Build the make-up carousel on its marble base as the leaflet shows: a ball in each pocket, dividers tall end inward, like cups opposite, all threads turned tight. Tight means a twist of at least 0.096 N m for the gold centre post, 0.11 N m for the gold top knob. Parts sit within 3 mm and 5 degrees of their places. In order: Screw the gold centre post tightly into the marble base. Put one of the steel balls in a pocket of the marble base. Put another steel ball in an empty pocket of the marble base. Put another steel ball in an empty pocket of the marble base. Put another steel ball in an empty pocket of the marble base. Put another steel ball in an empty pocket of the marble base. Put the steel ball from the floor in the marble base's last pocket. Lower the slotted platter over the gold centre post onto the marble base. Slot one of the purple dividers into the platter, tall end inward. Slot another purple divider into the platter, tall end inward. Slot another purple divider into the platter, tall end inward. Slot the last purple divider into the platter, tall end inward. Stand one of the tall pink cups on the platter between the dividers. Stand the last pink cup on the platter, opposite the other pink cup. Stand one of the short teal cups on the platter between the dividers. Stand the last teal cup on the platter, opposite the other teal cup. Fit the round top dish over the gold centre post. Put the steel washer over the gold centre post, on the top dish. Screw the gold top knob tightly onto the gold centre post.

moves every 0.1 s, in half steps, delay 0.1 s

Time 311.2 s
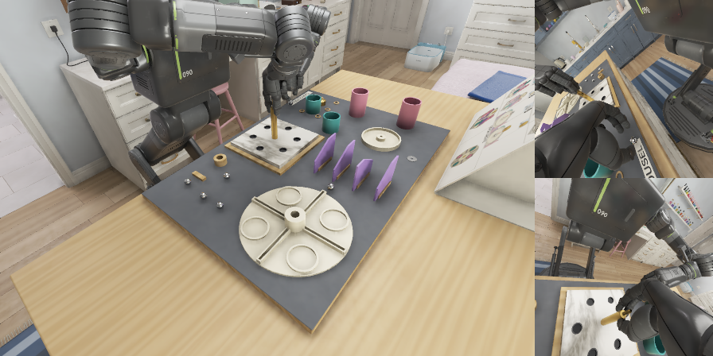C541 R502586411500600500479500598005t511536624i524557625m506556625r490543556l478542551e432528365 L515603467500600499565500576030t515476624i524430625m506431625r490460566l479461560e538568553

R496502496500520500500
hold
R495502497498508499500t512520493m499489495
hold
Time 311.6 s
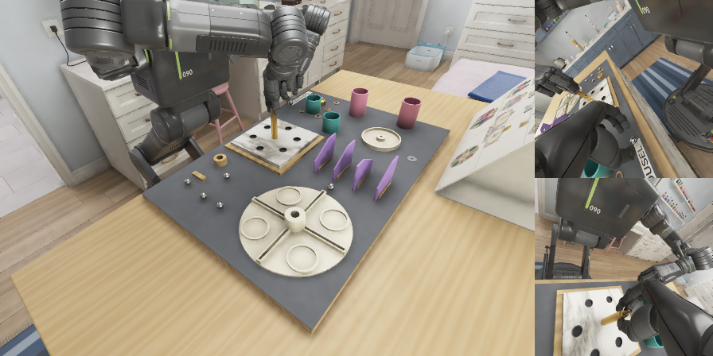C541 R501586411500600500487500599005t511536624i524557625m506557625r490543556l478542551e430528364 L515603467500600499565500576030t515476624i524430625m506431625r490460566l479461560e538568553

Rt513520492
hold
R497502496500494500500t507510497i499495498m500495498 L496508496t500495500i500505500m500505500
R497502496500484500500t499500500i500499500m501500500 L495522497
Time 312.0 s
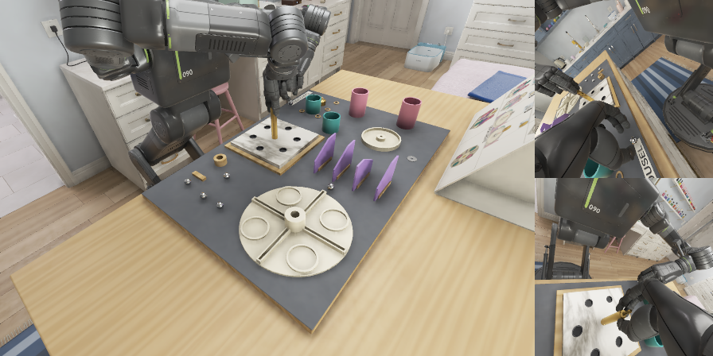C541 R501586411500600500487500599005t511536624i524557625m506556625r490543556l478542551e429528364 L515603467500600499565500576030t515476624i524430625m506431625r490460566l479461560e538568553

R496502498500476500500t500499500i500501500m500501500 L496530498503502499500t500495500i500505500m500505500
R496502498500472500500t500498500i500501500m500501500 L496532498t500495500i500506500m500505500
R496502498500470500500t501498500i499502500m500502500 L495524497t500496500i500505500m500505500
R496502498500470500500t500498500i500502500m500503500 L495514497t500496500i500506500m500505500
